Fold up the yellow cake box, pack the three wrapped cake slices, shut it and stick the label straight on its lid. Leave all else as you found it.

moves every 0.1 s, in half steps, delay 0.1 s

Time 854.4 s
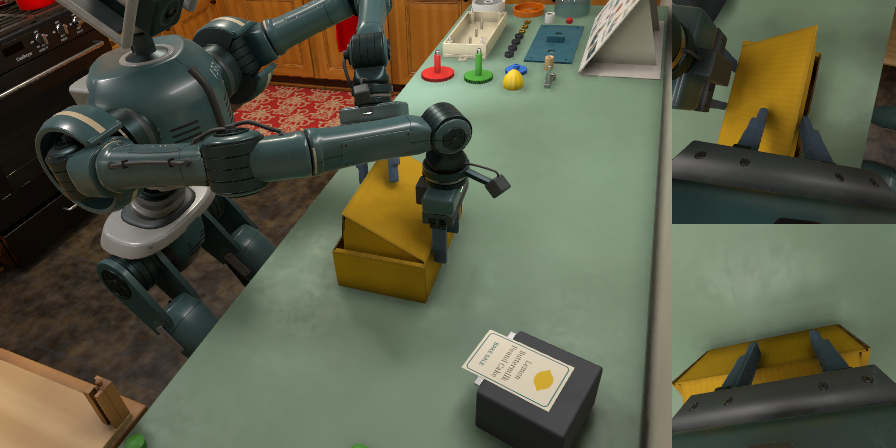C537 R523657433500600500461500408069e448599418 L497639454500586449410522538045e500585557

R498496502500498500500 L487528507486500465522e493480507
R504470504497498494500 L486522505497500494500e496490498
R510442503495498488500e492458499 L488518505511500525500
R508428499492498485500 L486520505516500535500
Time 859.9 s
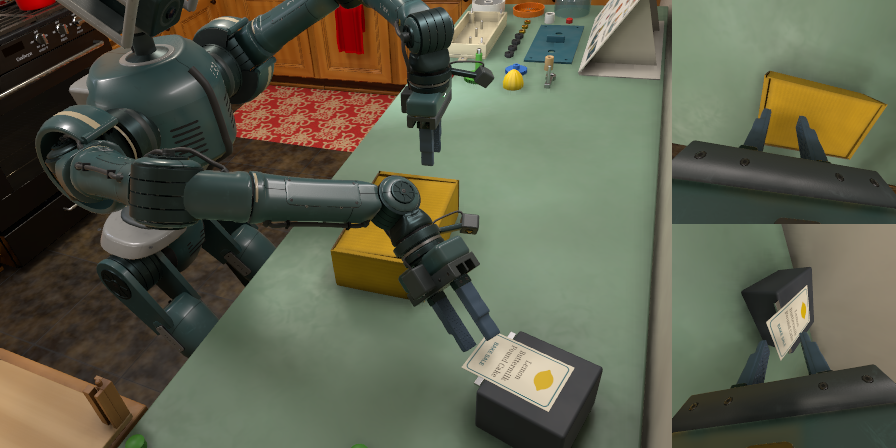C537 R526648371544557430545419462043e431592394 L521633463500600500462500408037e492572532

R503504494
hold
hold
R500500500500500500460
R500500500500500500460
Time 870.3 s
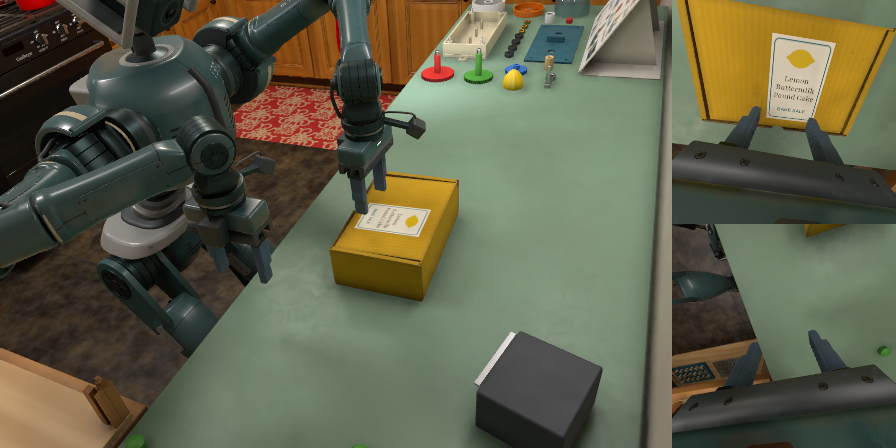C537 R445638405500600500590500457066e377592372 L494643454501600500447501415067e489570526

L515486605500562500500e517494607
L515492609502562500500e515506609
L513496609502562500500e509514610
L513500609502562500500e504520610
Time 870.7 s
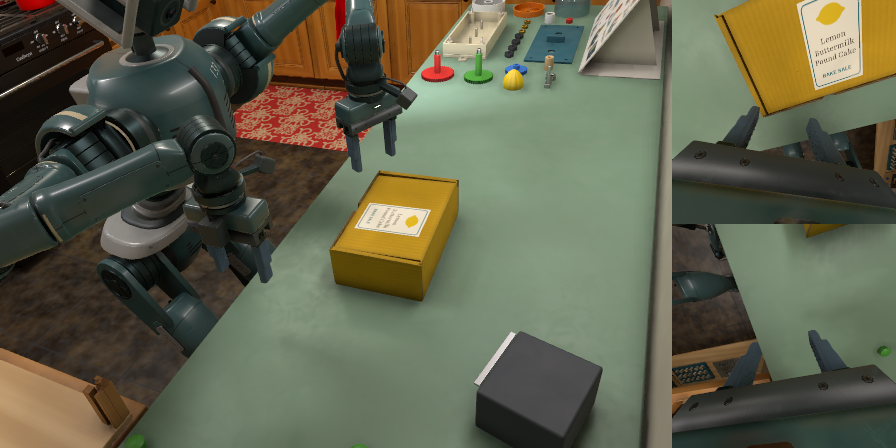C537 R445638405500600500590500457066e377592372 L496638477501600500414500448067e493569550

L515500609502560500500e496526611
L515500609502560500500e489532610
L513502609502562500500e481538607
L515502609502562500500e473542603
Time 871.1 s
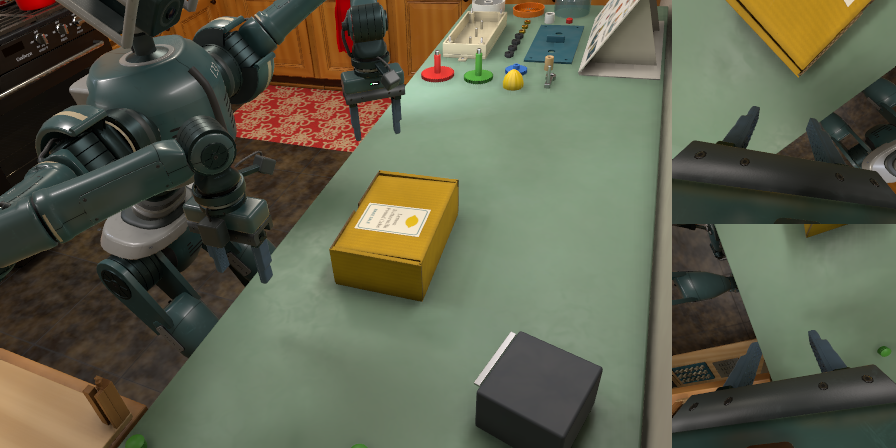C537 R445638405500600500590500457066e377592372 L499638501501600500400501493067e492574575

L515504607502562500500
L512504599502558500500
L508502561502536500500
hold
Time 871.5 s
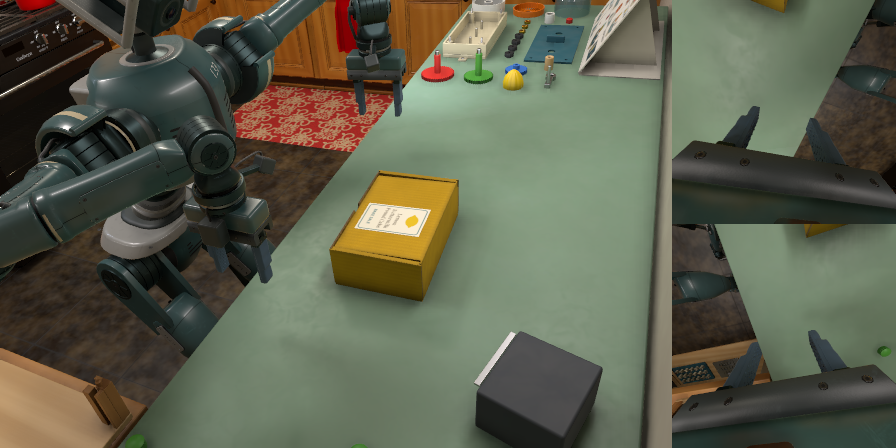C537 R445638405500600500590500457066e377592372 L502639524501600500408501538067e485585597

hold
hold
hold
hold
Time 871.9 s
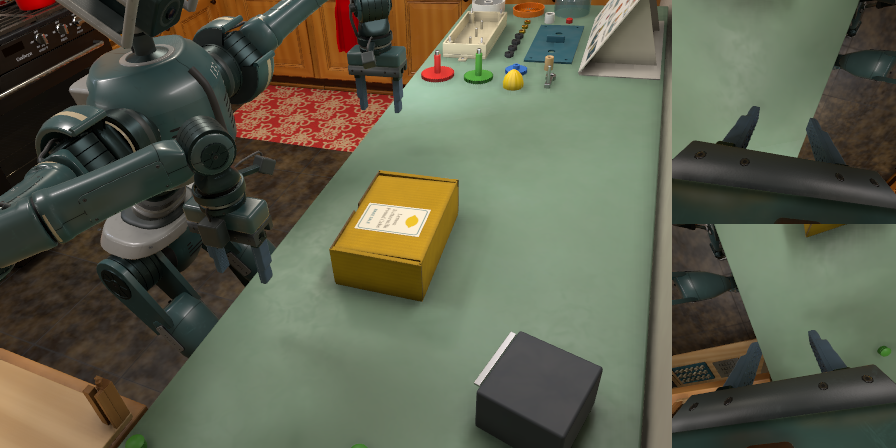C537 R445638405500600500590500457066e377592372 L502639526501600500410500543067e484587599

L500500500
hold
hold
hold
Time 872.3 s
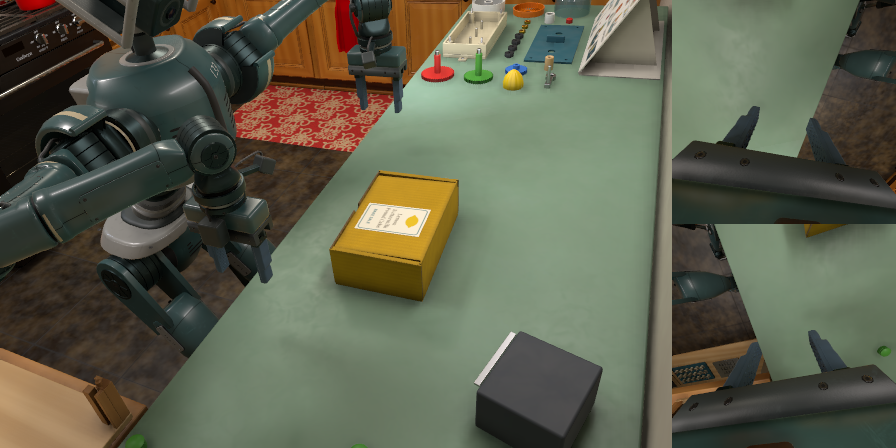C537 R445638405500600500590500457066e377592372 L502639526500600501410500543067e484586598

hold
hold
hold
hold
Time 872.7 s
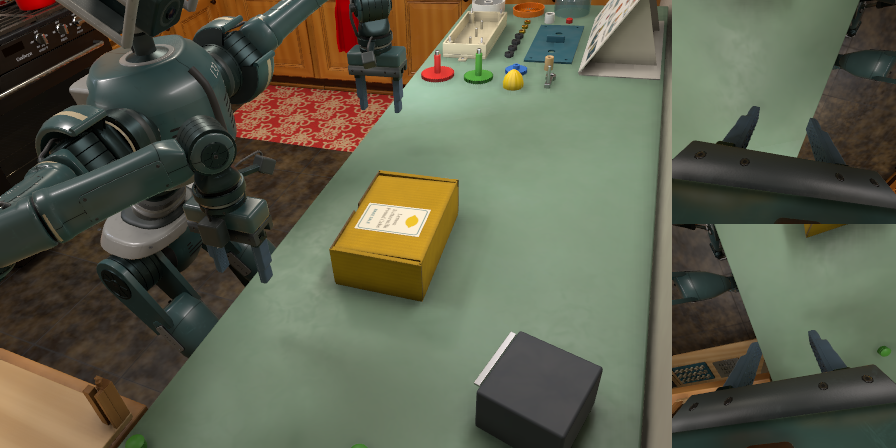C537 R445638405500600500590500457066e377592372 L502639526500600500410500543067e484586598

done
